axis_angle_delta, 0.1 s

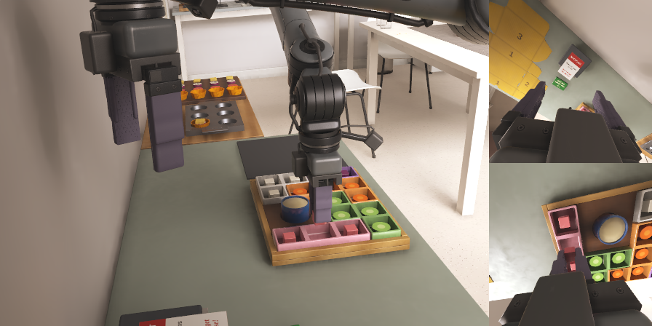R 86 6 79, 0 0 -100, -27 -96 0, 20. L 394 187 337, 5 4 -100, 22 -98 -3, 94. Base. Camera 462 658 517, -32 -86 -41, -93 37 -7

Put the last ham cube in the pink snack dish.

right position: -0.1 0.0 -1.0; rotation: 0.45 0.36 0.82 0.5; gripper: 1.9
left position: 0.0 0.0 0.0; rotation: -0.97 0.25 -0.04 0.1
base: 0.0 0.0 0.0
